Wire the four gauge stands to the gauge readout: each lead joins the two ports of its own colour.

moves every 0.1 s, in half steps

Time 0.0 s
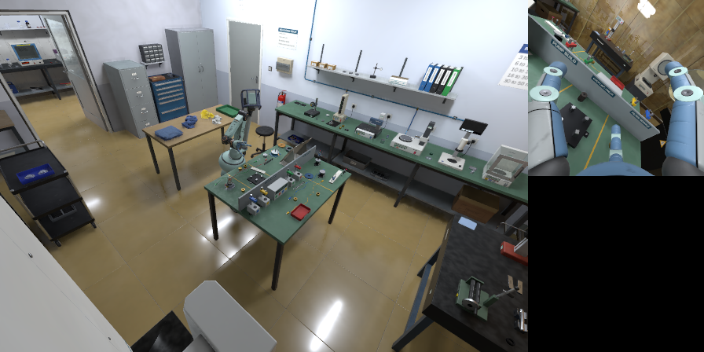C538 R479806757589507455456483412142t500418647i571541647m429541647e463760851

hold
B496499500
B487497500
B474495501
B461493501
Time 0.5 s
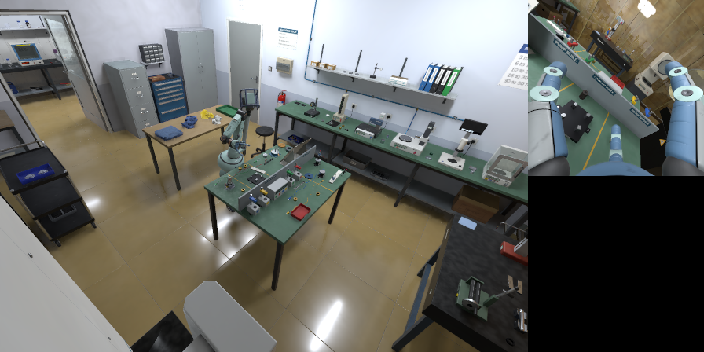C538 R473807761589508455457483411142t500418647i571541647m429541647e458760854

B450491501
B444489502
B440488502
B439488502
B439488501
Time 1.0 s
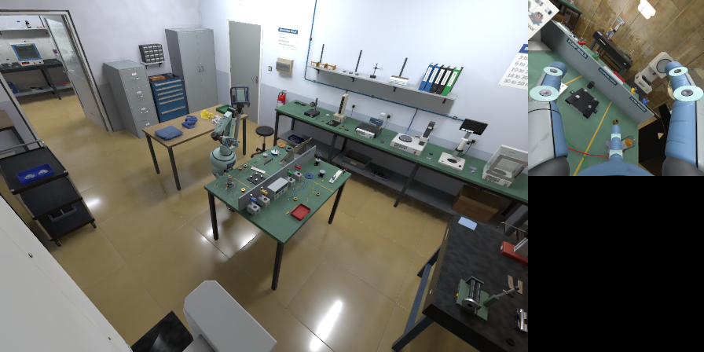C538 R445806777589507456457483411142t500418647i571541647m429541647e431760869

B445490501
B454491501
B464493501
B475495501
B487498501
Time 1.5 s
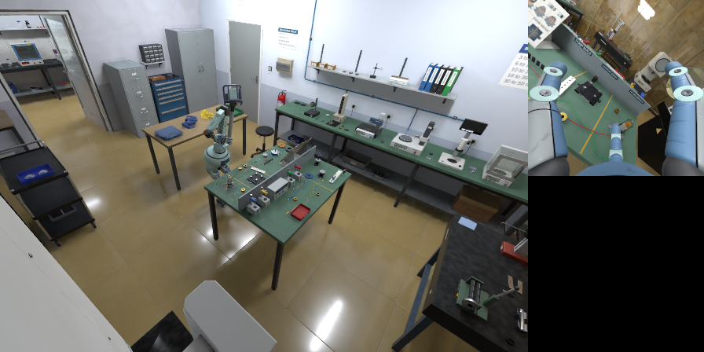C538 R426806788589507456457483411142t500418647i571541647m429541647e410760881

hold
hold
hold
hold
hold
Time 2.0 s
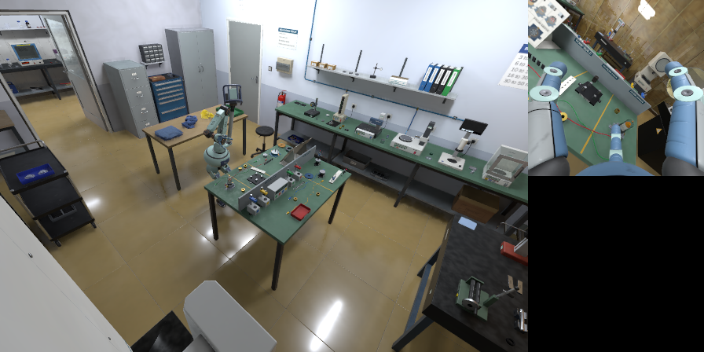C538 R427806788589507456457483411142t500418647i571541647m429541647e410760881

hold
Rt500502500i498499500m502499500
R500498500t500512500i490494500m510494500
Ri490494500m510494500
R500498500t500510499i491495499m509495499
Rt500507499i491495499m509495499
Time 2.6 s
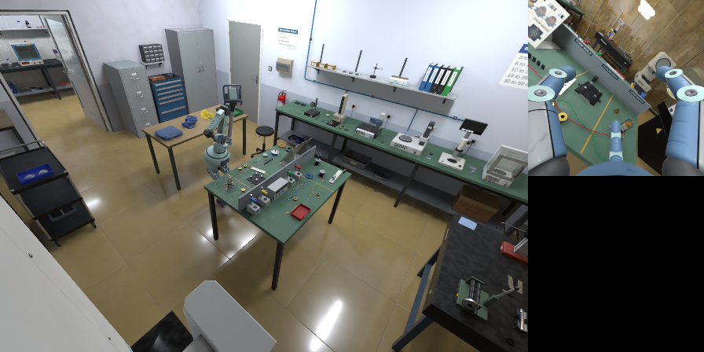C538 R427806788589507456457483411121t500431647i559534647m441534647e410760881

Rt500506500i490495500m510495500
Rt500506500i489494500m511494500
Rt500506500i489494500m511494500
R500498500t500507500i490494500m510494500
R500488500t500508500i490494500m510494500e498488500
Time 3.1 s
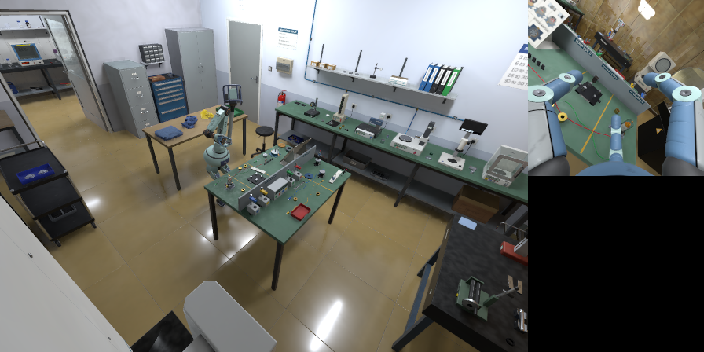C538 R427806788589507456457484411091t500441646i544526647m456526647e410760881

R500476500t500508500i490494500m510494500e496474502
R500464500t500509500i490494500m510494500e496462502
R500454500t500509500i490494500m510494500e498460504
R500446500t500511500i490494500m510494500e500458508
R500448500t500512500i490494500m510494500e500458506
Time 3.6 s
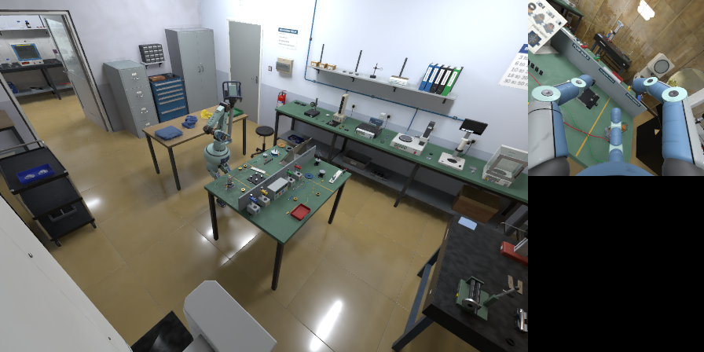C538 R427794788589507456457483411059t500456646i530517647m470517647e409751883

R502454500t500512500i490494500m510494500e498458502
R502458498t500512500i494497500m506497500e498458500
R500458500t500512500i495497500m505497500e498456498
R500456500t500512500i496498500m504498500e498454498
R500456500t500502499i495497498m505497498e498454498
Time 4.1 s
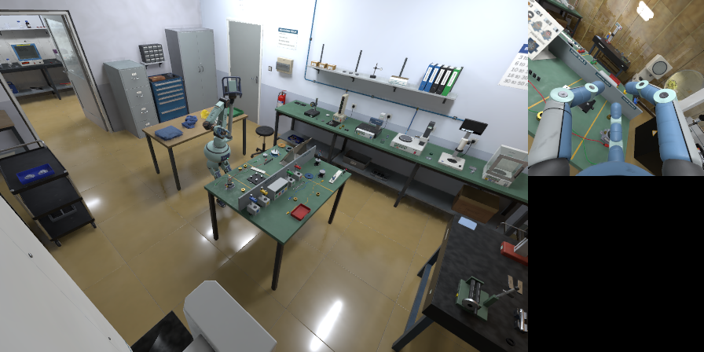C538 R427781788589507456457483411033t500474647i520512647m480512647e409739883

R500456500t500507497i487492495m513492495e496452498
R502456500500500498500t500503500i500499500m500499500e496450498
R502458498t500505499i497498499m503498499e494450496
R500464500500500500500t500508497i493496496m507496496e494450494
R500478500t500500501i504503502m496503502e492452490
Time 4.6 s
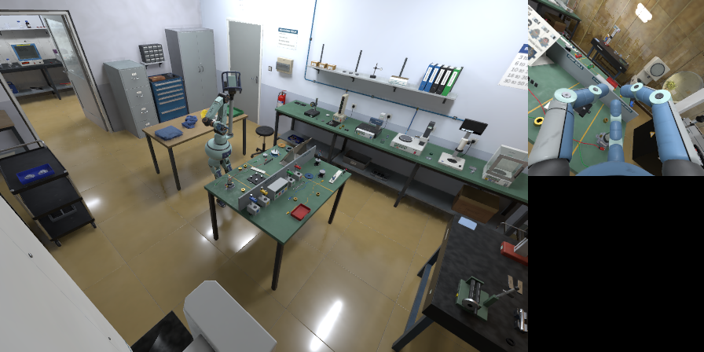C538 R427771788589506456457484411019t500480644i514508644m486508644e408726883

R500492500500500502500e494472492
hold
R496502502
hold
hold
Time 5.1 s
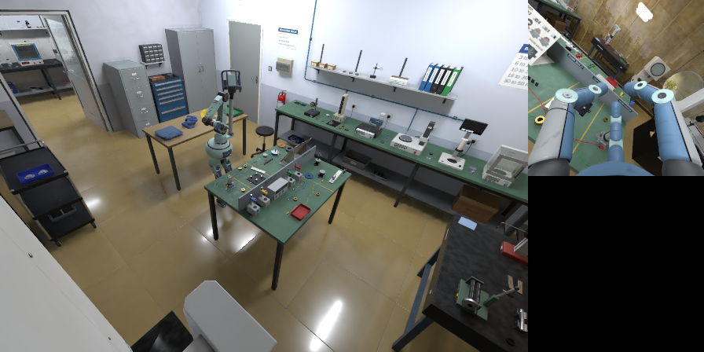C538 R426770788589507456457483411028t500478646i519511647m481511647e407722882

R516510503502498502500
R528524509504494506500
R541538520506488508500
R553550525507484512500
R563560527509480514500
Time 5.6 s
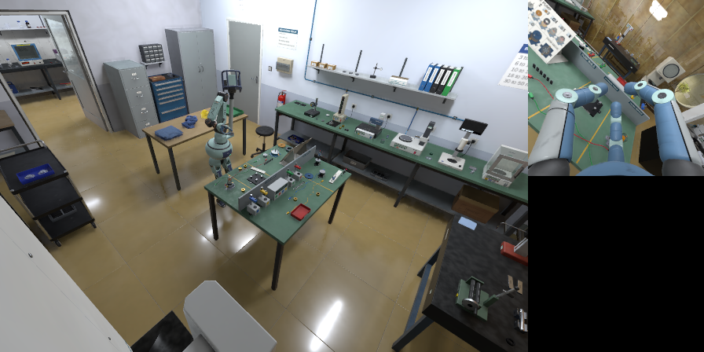C538 R437780793592516465467485407029t500478646i519511647m481511647e406722882

R571568529509478516500
R571568529507474518500
R572568531507472518500
R570568531507470518500
R572568531505468518500
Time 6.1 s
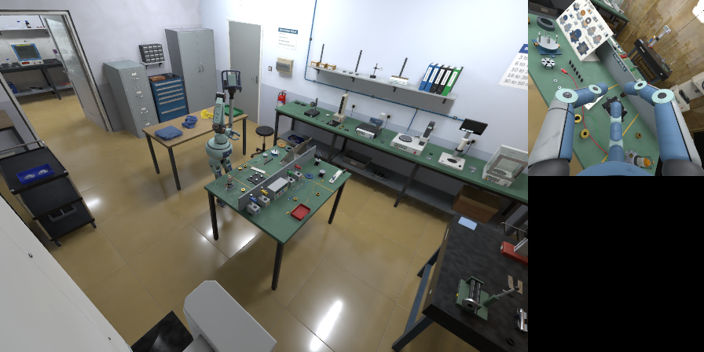C538 R455798801595530487491488401029t500478646i519511647m481511647e402721874

R573568528501468520500
R574568530499466520500
R572568531497466518500
R573570528497466516500
R573568528493468516500
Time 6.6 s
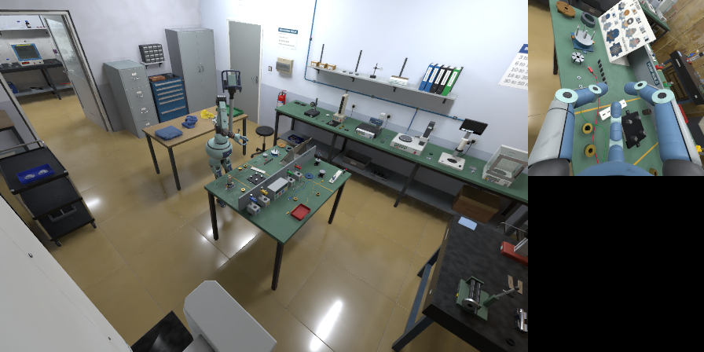C538 R477819811586547518527487404029t500478646i519511647m481511647e406724857

R571566529491468516500
R572566531489468515500
R574568530487468513500
R571568529487468511500
R574570530485466511500
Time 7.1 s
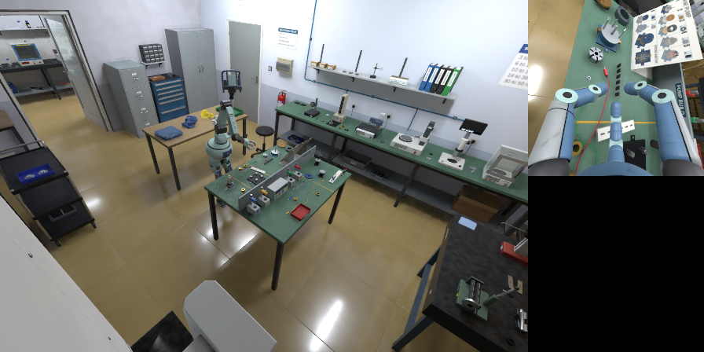C538 R494836819573559535553483417029t500478646i519511647m481511647e420731843

R574570530482468509500
R576570532480470507500
R574570530480472507500
R567572527480474505500
R561572521480476505500
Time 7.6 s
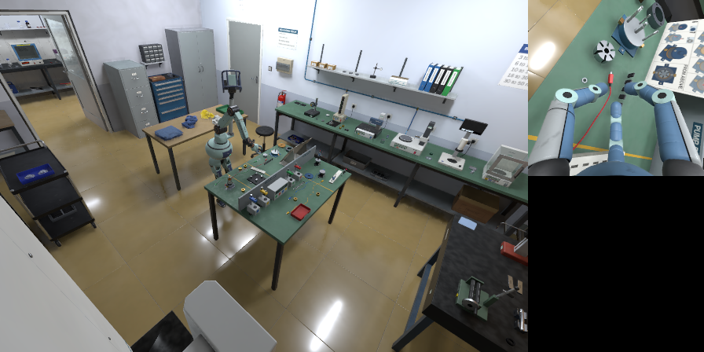C538 R515858828556572542577474442029t500478646i519511647m481511647e439742837

R555572513482480505500
R548572508484484503500
R540570504486486503500
R530556503488490503500
R520538501492494500500
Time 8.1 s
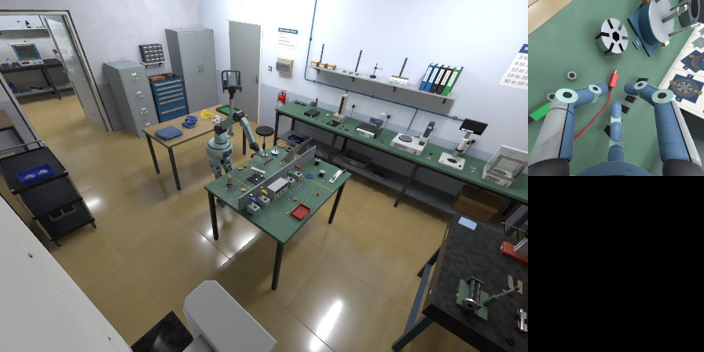C538 R526875830548578540585470456029t500478646i519511647m481511647e453755834

R510518500496496500500
R502504498
hold
hold
R504502506500502500500t500494500i505503500m495503500
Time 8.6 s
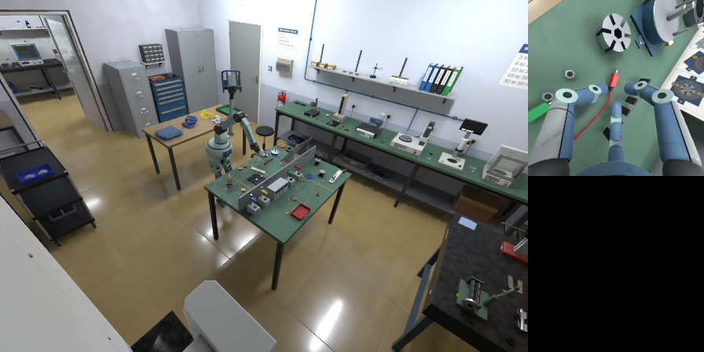C538 R527877830547579539586470458029t500478646i519511647m481511647e455757834

R511506513500504500500t500492500i506504500m494504500
R515510521500506498500i506503500
R515510523t500497500
R517510521500504500500
R517512521500506500500m499500500
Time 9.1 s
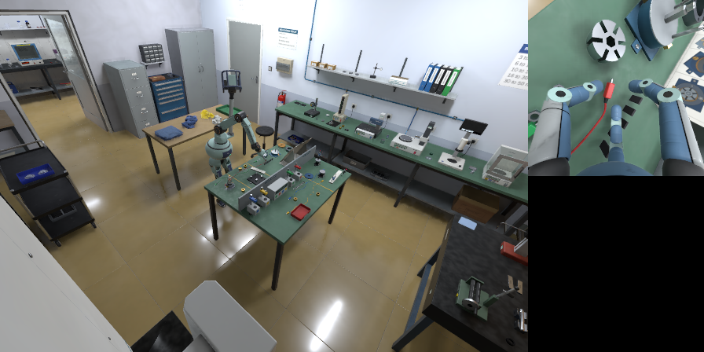C538 R531880835549579537584469454043t500470646i526515647m475515647e457758836

R515514517
R511514511
R508516508
R506518506t500505500i495497500m505497500
R504516504
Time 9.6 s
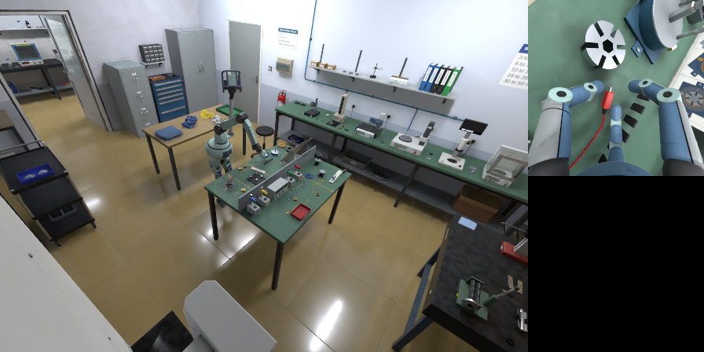C538 R534884838550579536583469453039t500473646i524514647m476514647e461761837

R502514502500498500500t500505500i495497500m505497500
R494510500500494500500t500501500i498499499m502499499
R486506499500490500500t500505498i493496497m507496497
R482502499500488500500t500509497i489494495m511493495
R482502499500488500500t500499500i501500500m499500500
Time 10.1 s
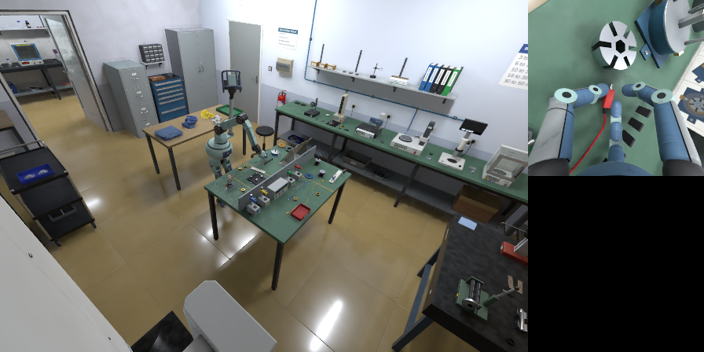C538 R531886838547579540586469460019t500481645i514508644m486508644e461763836

R482502499500482500500t500501500i499499500m501499500
R482500501500478500500t500496502i505503503m493503503
R484500501500478500500t500499501m496502502
R486500503500482500500m497502501
R492500502500490500500
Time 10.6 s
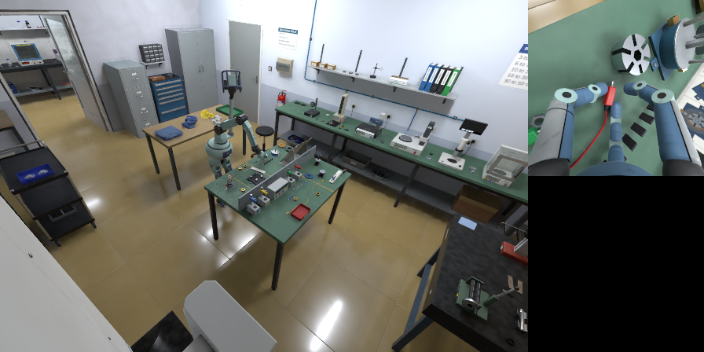C538 R526886839540579547592469475029t500477646i519511647m480511646e461764833

R498500500500496500500
R500500500
hold
R500500500500498500500
R500500500502490500500
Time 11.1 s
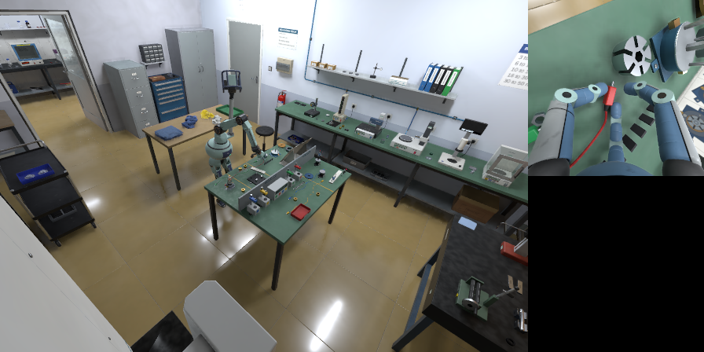C538 R526886839538579548592469478029t500477646i519511647m480512646e461764833

R502500498502480498500
R502500496502478498500
R502500496502478500500
R500500498500478500500
R500500498500476500500
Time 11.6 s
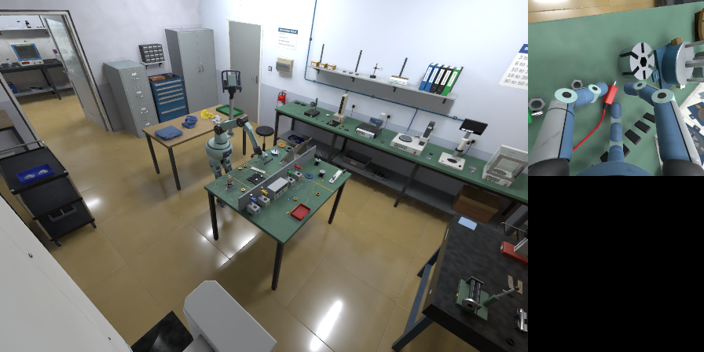C538 R526886838528578556595468497029t500477646i519511647m480512646e463768831

R502500498500470500500
R502502496498466502500
R502504496498472502500
R500506500498480502500
R500504500
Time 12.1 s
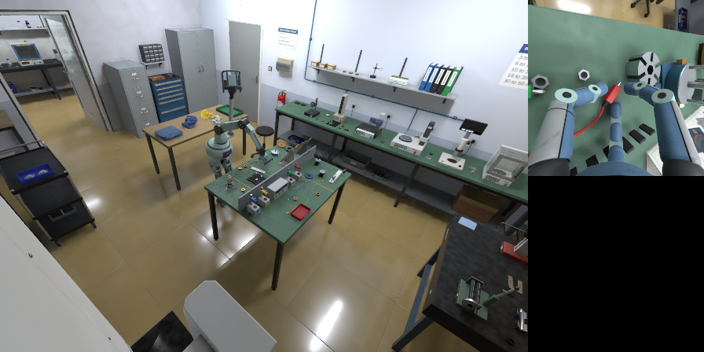C538 R526887838513579560593470520029t500478646i519511647m480512646e466774831

R500504500500498500500
hold
R502502500t500499501
hold
hold
R502504500t500498501
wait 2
R502506500t500501500i497499499m502499499
R500508500t500504499i494497498m505497498
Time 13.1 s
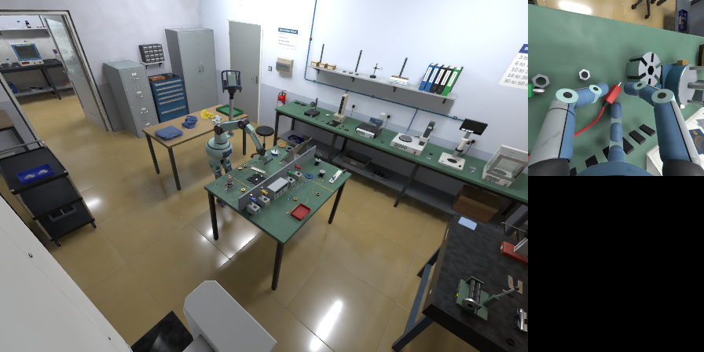C538 R526887838512579560593470520027t500479646i519511647m481512646e466775831

Rt500505499i493496497m506496498
R502506502t500503499
Rt500502500i496497499m504497499
hold
Rt500501500
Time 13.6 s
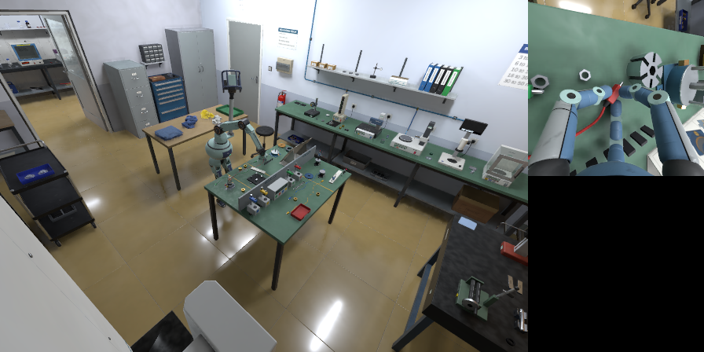C538 R526888838513579560593470520014t500485644i512507644m486508644e466775831

Rt500501500i498499499m503498499
R502502500502500498500t500502500
R502502498514500495500
R500504496528502493500
R500504494534502492500i499499500m503497499
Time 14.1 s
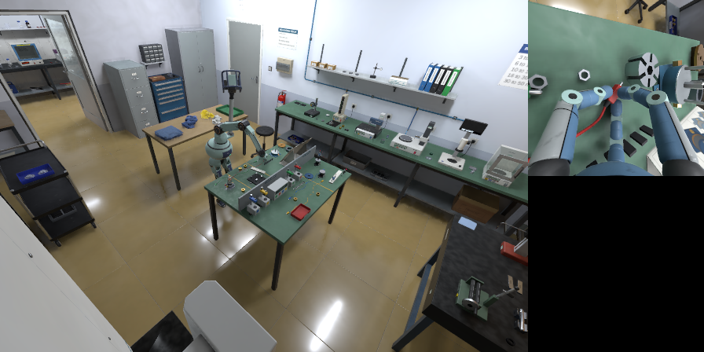C538 R526888838515572568592466517011t500486645i510505643m487509645e467779828

R500500492534500492500
R498492496522500495500
R496482498t500503499i499500500
R494468500t500501500i501501501m501498500
R490464500m500498500
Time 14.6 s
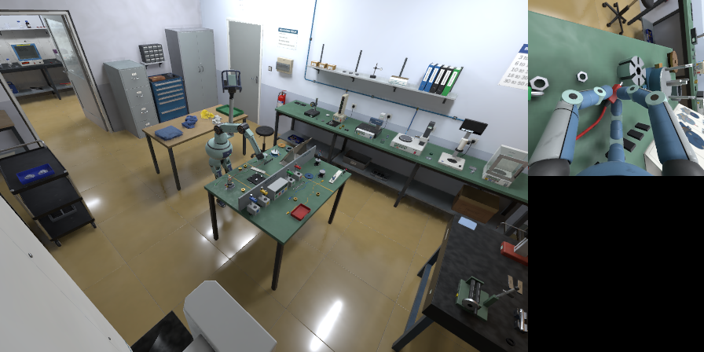C538 R525884837517560578591460511011t500486645i509505643m487508645e465783823

R492466500
R494476500m501497499
R498488500t500502499
Rm502498499
hold
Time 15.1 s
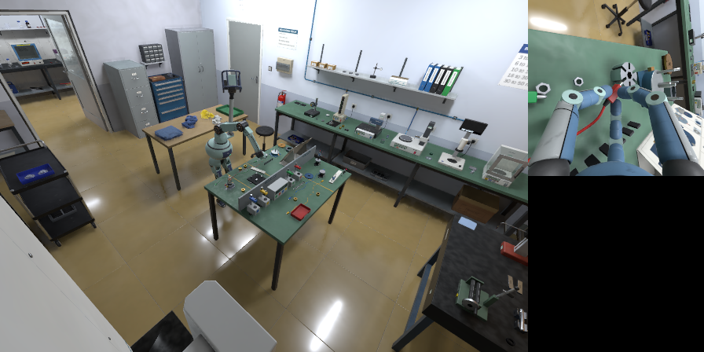C538 R524878837517560578591460511012t500485646i510505644m486508645e464779824

hold
R496482496498502502500t500504499i497499499m505497498
R494462494496506504500t500505498i497498498m505496497
R488438491492510506500i497498499m505496497
R483420485488514509500t500505498i498498499m505495497
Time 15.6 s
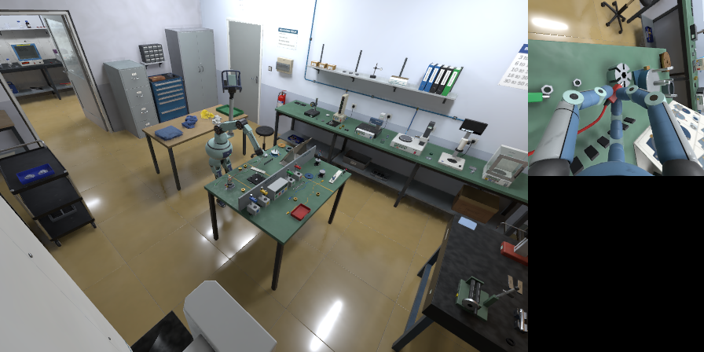C538 R523871836519563575593463508009t500486645i507504643m488508645e460771826

R477406479486518509500
R475402475486522509500
R471402471485524511500t500506497i497499499m506493496
R468402464485528511500t500507496i496498498m508492495
R466410462484530507500t500509495i495497497m510491494
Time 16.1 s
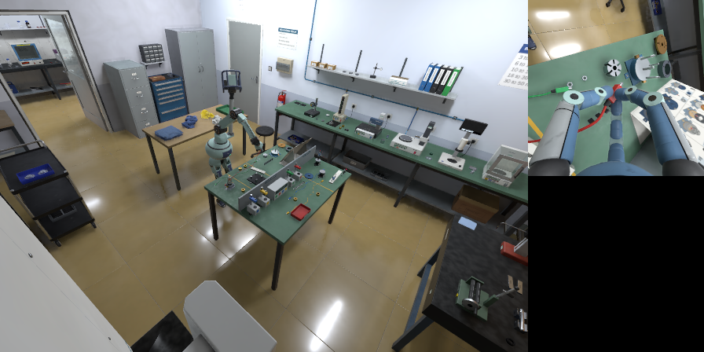C538 R516845828528574561595471491007t500487645i505503642m488508645e444747835

R466416458484532507500i496498498
R464420456486532507500t500508497i498499499m509492495
R464426456486534505500t500509496i497499499m510490494
R464428454486536505500t500508497i499500500m509491495
R464432454486534503500t500509495i497499499m510490493
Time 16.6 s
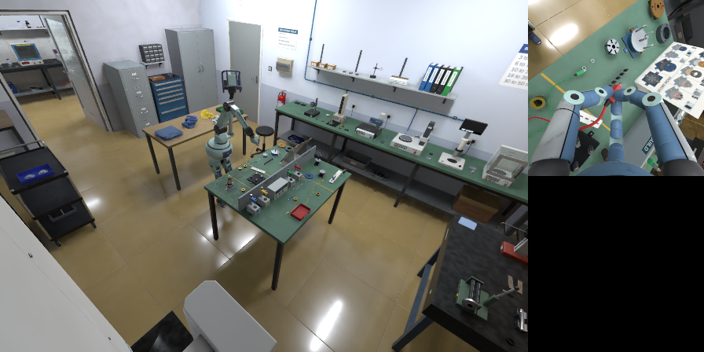C538 R506824815540583539590473465006t500487645i504503642m488508645e426732846

R464432454486534501500t500508496i499500500m509491494
R464430454488536501500t500509495i498499499m510490493
R464432456488536501500t500508496i499500500m509490494
R464434456488536499500
R464432454488536497500
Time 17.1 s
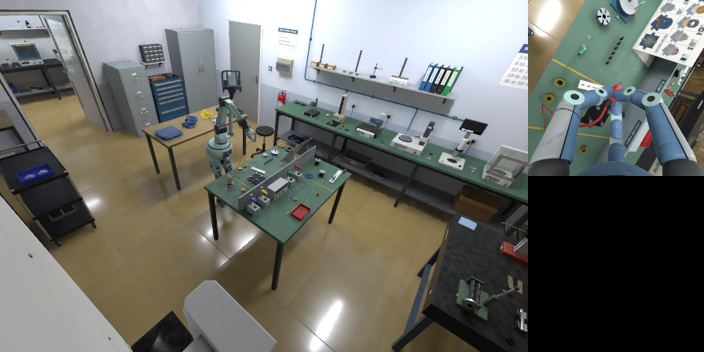C538 R497805802550586514573467441006t500487645i504503642m488508645e413725858

R466434454488536495500
R466434454490536495500
R466434456490536493500
R466436456490534493500
R466434454490536491500i500499500m508489494
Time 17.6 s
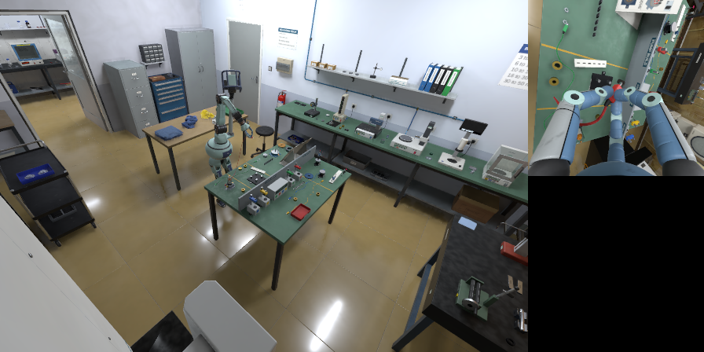C538 R487787789556582488548456424006t500487645i504503643m488508645e404722868

R468434452490536491500
R468434454492536490500
R468434452491536488500
R466434452491534486500
R466434452491534484500t500509495i500501500
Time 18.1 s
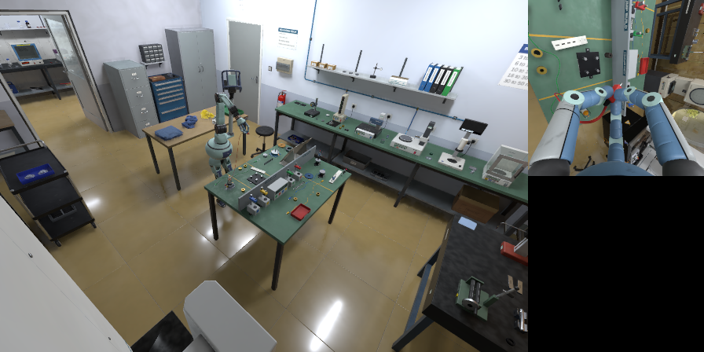C538 R479771776556575465520447417006t500487646i505503643m488507645e400721874

R468434452491534484500
R467434450491534484500
R467434448491534482500
R467434448491534480500t500510494i499499499m510488492
R467434448491532480500t500510495i500499500m510489493
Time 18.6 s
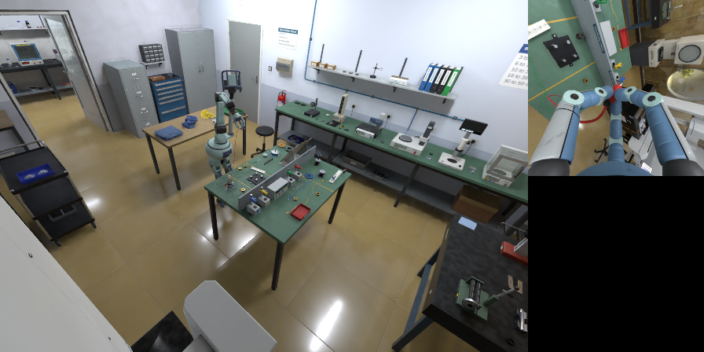C538 R469750760552562441481441421006t500487645i505503643m488507645e400721876

R467432450491530478500t500511494i498498499m511488491
R467428448491530478500t500512493i496497498m512487490
R474422451489528477500t500513493i495497497m513486490
R478418457487524477500
R482414467485520477500i497498498
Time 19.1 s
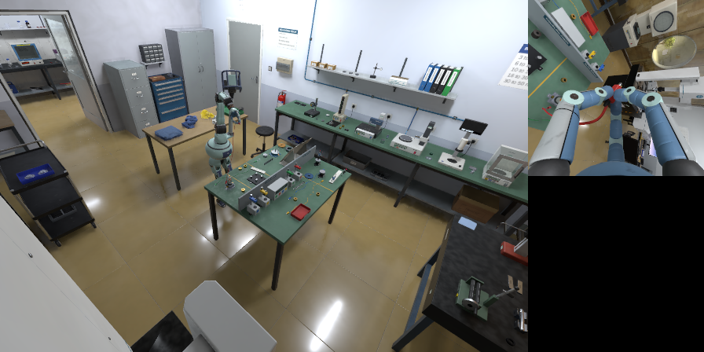C538 R462732748547547425453442434005t500487645i504502642m488507645e401721873

R487416475485516479500
R493418482485512481500
R497416486485508483500
R504416492485506483500
R506416498485504485500i498499499
